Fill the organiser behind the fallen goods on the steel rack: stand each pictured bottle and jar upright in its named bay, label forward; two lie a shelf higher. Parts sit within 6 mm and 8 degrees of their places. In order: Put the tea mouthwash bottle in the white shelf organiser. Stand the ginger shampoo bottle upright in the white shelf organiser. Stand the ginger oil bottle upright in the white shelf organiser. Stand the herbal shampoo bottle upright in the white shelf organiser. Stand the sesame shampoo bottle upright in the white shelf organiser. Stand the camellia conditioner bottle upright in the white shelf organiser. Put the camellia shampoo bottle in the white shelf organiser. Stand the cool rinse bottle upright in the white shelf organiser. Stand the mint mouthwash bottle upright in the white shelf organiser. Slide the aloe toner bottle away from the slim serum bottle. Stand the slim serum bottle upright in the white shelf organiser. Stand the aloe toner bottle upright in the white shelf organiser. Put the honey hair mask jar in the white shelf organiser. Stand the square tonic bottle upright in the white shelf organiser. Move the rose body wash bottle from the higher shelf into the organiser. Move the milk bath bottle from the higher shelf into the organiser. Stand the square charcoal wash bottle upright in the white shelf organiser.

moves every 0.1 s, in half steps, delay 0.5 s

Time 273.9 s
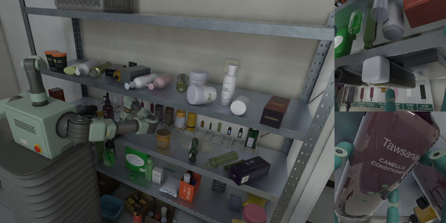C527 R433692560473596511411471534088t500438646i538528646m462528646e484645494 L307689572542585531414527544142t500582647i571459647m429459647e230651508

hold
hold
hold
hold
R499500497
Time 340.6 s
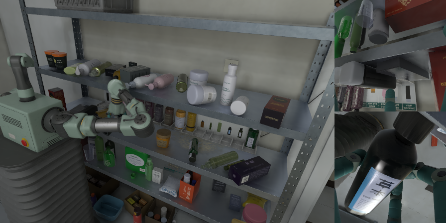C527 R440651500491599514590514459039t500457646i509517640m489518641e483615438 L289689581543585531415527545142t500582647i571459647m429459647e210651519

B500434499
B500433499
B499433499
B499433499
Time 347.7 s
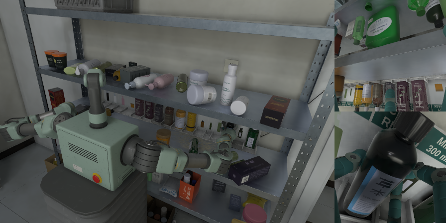C527 R623679549547509588588500453039t500457646i509517640m489517640e570656433 L387689533543585530415527546142t500582647i571459647m429459647e309651470

hold
hold
hold
hold
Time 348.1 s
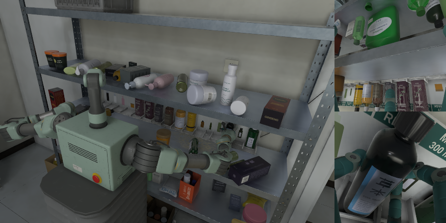C527 R622680549547509588588500453039t500457646i510517640m490517640e570657433 L387689533543585530415527546142t500582647i571459647m429459647e309651470

R499496497t500535488i488482491m515481488
Rt500517497i494493497m507492496
Rt500499500i500500501m500500501
Rt500498500i502500500m498500500
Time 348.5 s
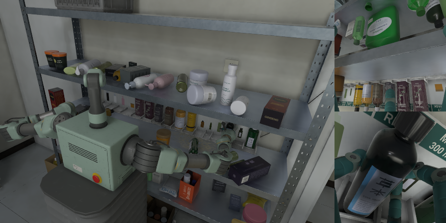C527 R622680549547509588588500453039t500457646i510517640m489517640e570657433 L387689533543585530415527546142t500582647i571459647m429459647e309651470

Rt500498500i503500500m497500500
Rt500498500i504501500m496501500
Rt500492500i519507504m481507504
Rt500482499i535511505m465511505
Rt500485499i531509504m469509504
Rt500494500i520504502m480504502
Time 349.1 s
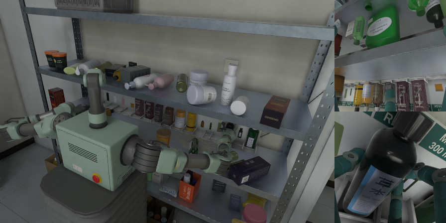C527 R622680549547509588588500453044t500453647i510519641m489519641e570657433 L387689533543585530415527546142t500582647i571459647m429459647e309651470

Rt500504500i509501500
Rt500507500
Ri502500500
Rt500503500m499500500
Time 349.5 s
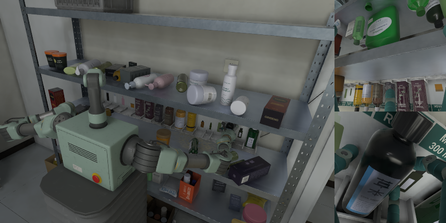C527 R622680549547509588588500453089t500438646i539527646m460527646e570657433 L387689533543585530415527546142t500582647i571459647m429459647e309651470

hold
hold
R497496497
hold
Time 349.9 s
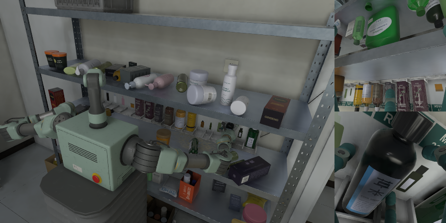C527 R622680549547509588588500453095t500443646i548528646m452528647e570657433 L387689533543585530415527546142t500582647i571459647m429459647e309651470

hold
R499496497
hold
hold
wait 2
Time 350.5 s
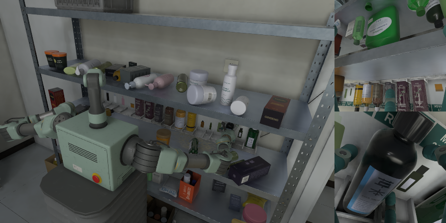C527 R622680549547509588588500453095t500444646i548528646m452528647e570657433 L387689533543585530415527546142t500582647i571459647m429459647e309651470

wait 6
R497496497
hold
hold
R496494490
R492492484
R483488469503502503500
R475484457503504508500
R469480450508508523500
R464478452512512538500
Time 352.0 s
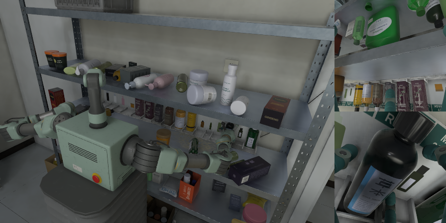C527 R622680549547509588588500453095t500444646i548528646m452528647e570656433 L387689533543585530415527546142t500582647i571459647m429459647e309651470

R461482464518518551500
R462486478518522560500
R462490488521526565500
R463492491520528567500
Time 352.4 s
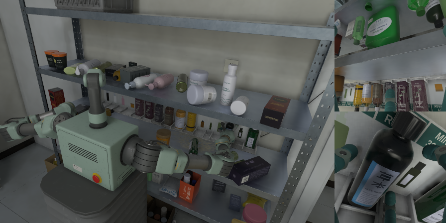C527 R619679545548509587587503452095t500444646i548528646m452528647e573654428 L387689533543585530415527546142t500582647i571459647m429459647e309651470

R457496493522530568500
R456496492521532565500
R451496493521534565500
R447494493521536563500
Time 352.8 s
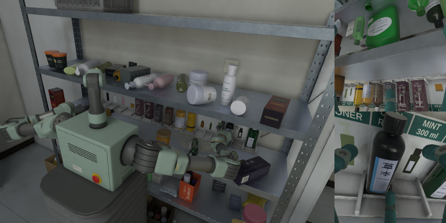C527 R613676538553515583578531445095t500444646i548528646m452528647e576651420 L387689533543585530415527546142t500582647i571459647m429459647e309651471

R441494491519538562500
R437494489519538562500
R434492487518540560500
R428492485518542560500
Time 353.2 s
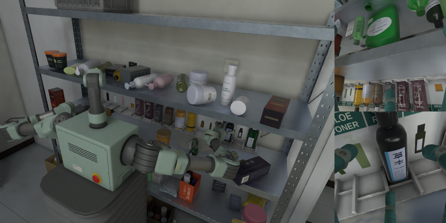C527 R606675537559528576546565440095t500444646i548528646m452528647e575652422 L387689533543585530415527546142t500582647i571459647m429459647e309651471

R422492485517546559500
R418490483517546557500
R418488483515546552500
R424488484513542547500
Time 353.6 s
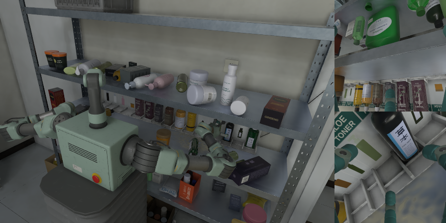C527 R596675535561543566503583444095t500444646i548528646m452528647e573655427 L387689533543585530415527546142t500582647i571459647m429459647e309651471

R443490485511532537500
R463494489507522525500
R483496493
hold
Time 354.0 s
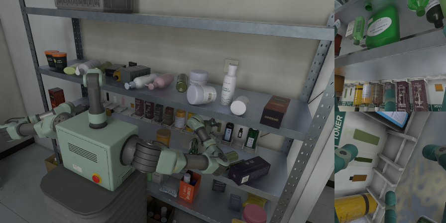C527 R582675533559559556458581459095t500444646i548528646m452528647e568659435 L387689533543585530415527546142t500582647i571459647m429459647e309651471

hold
hold
hold
hold
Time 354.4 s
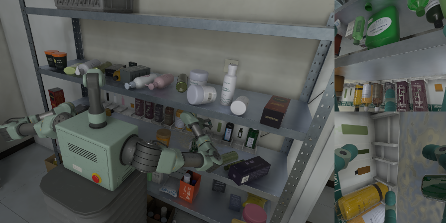C527 R570674531554569549433570476095t500444646i548528646m452528647e563662443 L387689533543585530415527546142t500582647i571459647m429459647e309651471

R502500496
hold
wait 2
R493496497500504504500
R479496498499508508500
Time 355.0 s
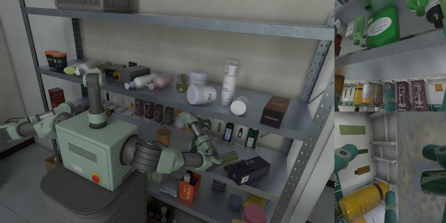C527 R570674531554569548431569477095t500444646i548528646m452528647e562662443 L387689533543585530415527546142t500582647i571459647m429459647e309651471

R456496501496516516500
R439500501492524520500
R429506499490530524500e467472562
R430514492488534523500e485446552
R440524482487536521500e502428538
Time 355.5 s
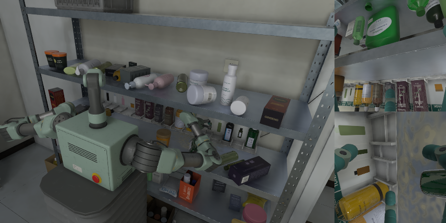C527 R570674530554570547431569478095t500444646i548528646m452528647e562662443 L387689533543585530415527546142t500582647i571459647m429459647e309651471

R454532474486534518500e507432525
R472530473489526515500e506448516
R485520479492518510500
R494510484
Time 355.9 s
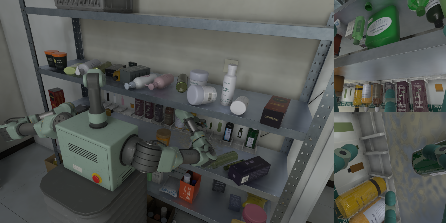C527 R560675531551577538421559485095t500444646i548528646m452528647e557661452 L387689533543585530415527546142t500582647i571459647m429459647e309651471

hold
hold
hold
R498502490497506501500
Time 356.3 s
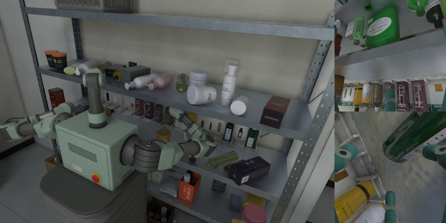C527 R551680527548585521413550497095t500444646i548528646m452528647e558649457 L387689533543585530415527546142t500582647i571459647m429459647e309651471

R496510479495512502500e502476505
R494522458488520504500e510454502
R494534441483528504500e513440501
R499544435481530503500
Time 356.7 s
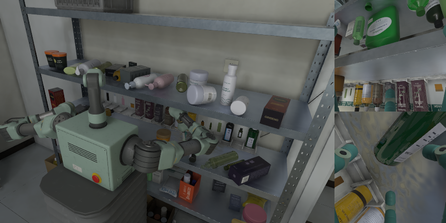C527 R550682526547586518412548500095t500444646i548528646m452528647e559647457 L387689533543585530415527546142t500582647i571459647m429459647e309651471

R504546439484528502500
R509544454488520502500
R510536470493514501500
R510526482
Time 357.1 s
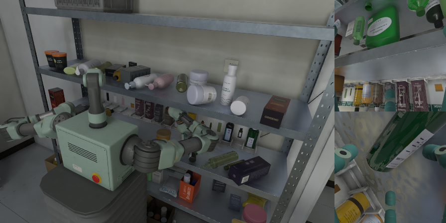C527 R549685521547588510412547505095t500444646i548528646m452528647e560643457 L387689533543585530415527546142t500582647i571459647m429459647e309651471

R506514490
R504506495
hold
Ri501500501
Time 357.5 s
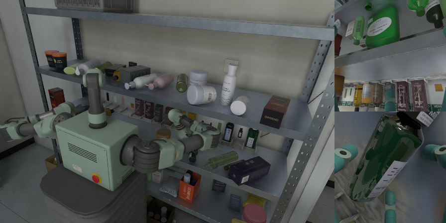C527 R549693511546588494413547514095t500444646i548528646m452528647e561638456 L387689533543585530415527546142t500582647i571459647m429459647e309651471

hold
hold
Rt500508500i492496500m507496500
Rt500512500i489495500m510494500
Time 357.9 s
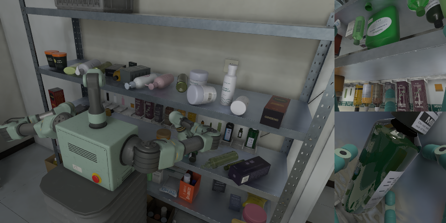C527 R550696510546589492413547516095t500444646i548528646m452528647e562640455 L387689533543585530415527546142t500582647i571459647m429459647e309651471

Rt500511500i489495500m511494500
Rt500499500i489494500m511494500
Ri501500500m510494500
Rt500506500i494496499m506496499
Rt500522496i479487493m520488493
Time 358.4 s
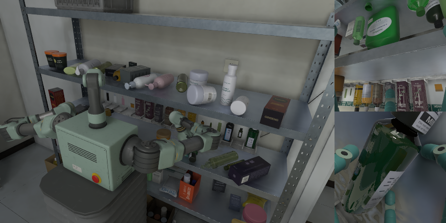C527 R550696510546589492413546515088t500448646i545525647m454526647e562640455 L387689533543585530415527546142t500582647i571459647m429459647e309651471

R502498496500500500500t500535491i464479484m533480484
Rt500537489i464477481m535477481
Rt500540487i469477482m530477482
R499496497i478478486m522478486
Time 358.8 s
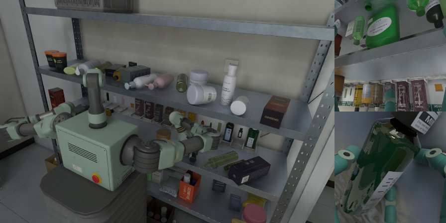C527 R550696510546588492413547515076t500448647i538522647m464522647e562640455 L387689533543585530415527546142t500582647i571459647m429459647e309651471

Ri482479488m518479488
Ri485479488
hold
hold
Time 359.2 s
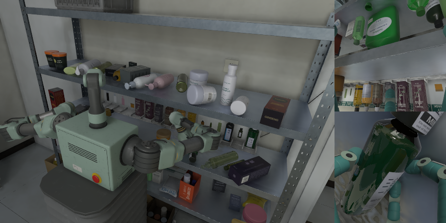C527 R550697510546588492413547515050t500452646i516519641m483519641e562640455 L387689533543585530415527546142t500582647i571459647m429459647e309651471

hold
R501494498
hold
Ri484478487m516477487
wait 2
R502492496m517479487
R502490496
R505486498499498497500
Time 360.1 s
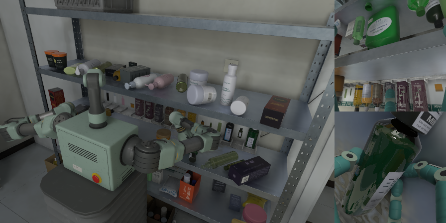C527 R550697510546589492413547515047t500453646i513520641m486520641e562640455 L387689533543585530415527546142t500582647i571459647m429459647e309651470

R508484501499494497500
R514484504499492497500
R516484504500490496500t500538488i485479488m516478488
R514486504500492496500
R510490502
R504492500501496498500
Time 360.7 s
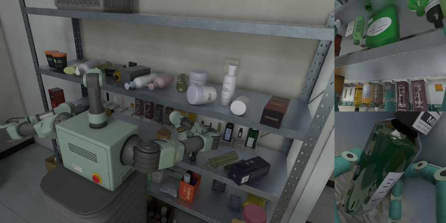C527 R551696510546588492413547515047t500453646i513520641m486520641e562639455 L387689533543585530415527546142t500582647i571459647m429459647e309651470

Rt500537488i486479489m515479488
hold
hold
R507494499499496497500t500536489i487480490m514480489
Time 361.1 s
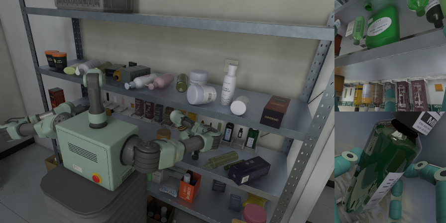C527 R553694511548587494413549510047t500453646i513520641m486520641e562639455 L387689533543585530415527546142t500582647i571459647m429459647e309651470

R518490503498490495500
R539484510495478487500
R556478517491464479500e506506490
R570474519486454472500e508512486
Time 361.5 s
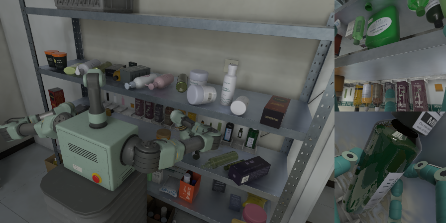C527 R554693512549587495413549508047t500453646i513520641m486520642e562639455 L387689533543585530415527546142t500582647i571459647m429459647e309651470

R574470520483448467500
R571470517479446463500
R566470513475446461500
R560470508474448459500
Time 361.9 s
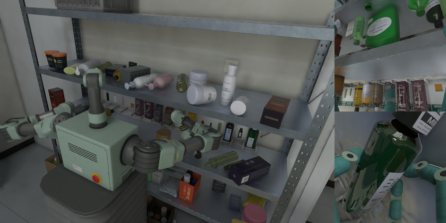C527 R557692513552585496415552502048t500453646i513520641m486520642e563640454 L387689533543585530415527546142t500582647i571459647m429459647e309651470

R552472505472452458500
R545472501471454455500
R538472498469456455500
R532472496467456454500e515500474
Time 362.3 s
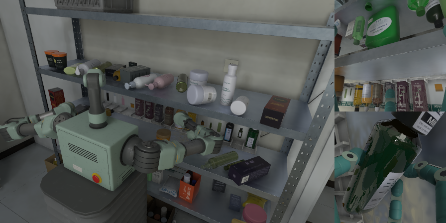C527 R572687518569572508433567468048t500453646i513520641m486520642e565644450 L387689533543585530415527546142t500582647i571459647m429459647e309652470

R526472494467458454500e516498472
R522474490465460453500
R516476487466462451500
R512476486466464451500
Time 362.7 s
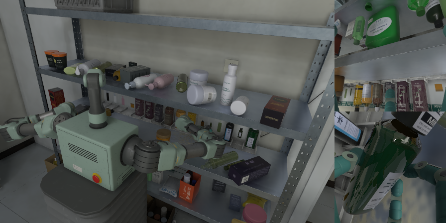C527 R581683519580557517461572442048t500453646i513520641m486520642e567645447 L387689533543585530415527546142t500582647i571459647m429459647e309652470

R508476486466464451500
R506478485467468454500
R502480484470470457500
R501484487479478467500
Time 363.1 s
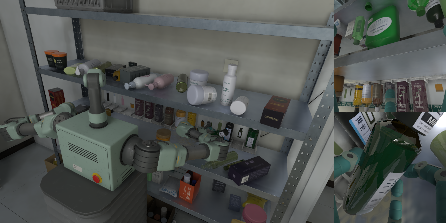C527 R586679519588538530499563422048t500453646i513520641m486520642e570645442 L387689533543585530415527546142t500582647i571459647m429459647e309651470

R499488491485486479500
R500492494494494489500
hold
hold
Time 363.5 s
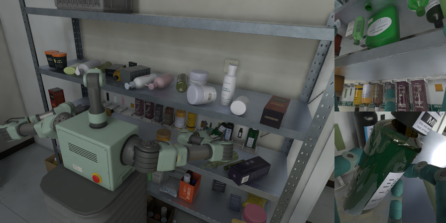C527 R588675518588519543533540414048t500453646i513520641m486520641e573641436 L387689533543585530415527546142t500582647i571459647m429459647e309651470

R499496497
hold
hold
R499496497500500500500
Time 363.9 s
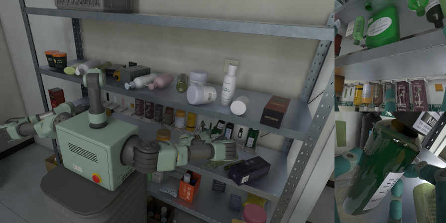C527 R588673516585510551548523415048t500453646i513520641m486520641e575638433 L387689533543585530415527546142t500582647i571459647m429459647e309651470

R501496498499498497500
R504498500496496494500
R517504507491492485500
R532510516485486474500
R549516527482484471500e494478519
R561516536485486474500e493480523
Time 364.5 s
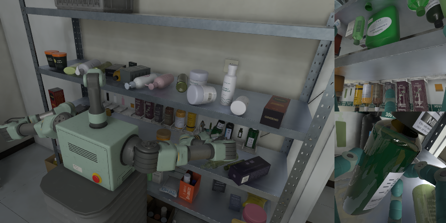C527 R588673516585510551548523415048t500453646i513520641m486520641e575638433 L387689533543585530415527546142t500582647i571459647m429459647e309651470

R558510537490492483500e492494520
R545506527e495506513
R524500514498498499500e497506507
R511498505e498504504
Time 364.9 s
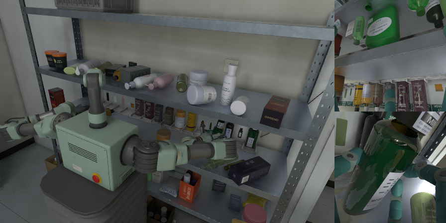C527 R592674519583504556555511417048t500453646i513520641m486520641e575637434 L387689533543585530415527546142t500582647i571459647m429459647e309651470

R503494499e498500504
Re498500506
hold
hold
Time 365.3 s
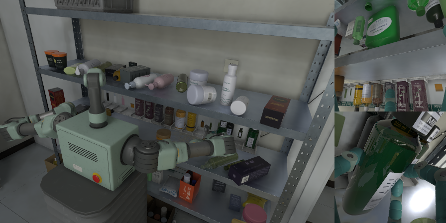C527 R601677525581499559559500419048t500453646i513520641m486520641e574635436 L387689533543585530415527546142t500582647i571459647m429459647e309651470

R499498497
R499502497501500498500
R499506497
R499506497
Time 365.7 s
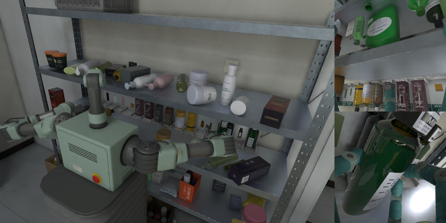C527 R602677526580500560560500420048t500453646i513520641m486520641e574635436 L387689533543585530415527546142t500582647i571459647m429459647e309652470

R499506497
R500508496
R500508496
R500508496
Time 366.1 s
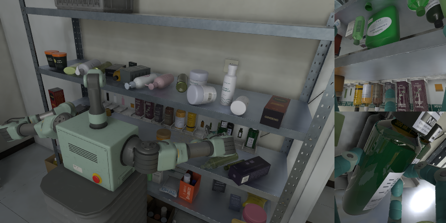C527 R602678526580500560560500420048t500453646i513520641m486520641e574636437 L387689533543585530415527546142t500582647i571459647m429459647e309652471

R499504497
R499502497
R499496497
hold
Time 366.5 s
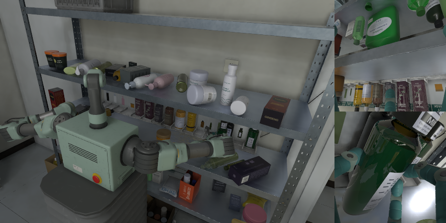C527 R602680526580499560560500420048t500453646i513520641m486520641e573637437 L387689533543585530415527546142t500582647i571459647m429459647e309652471

hold
hold
hold
hold
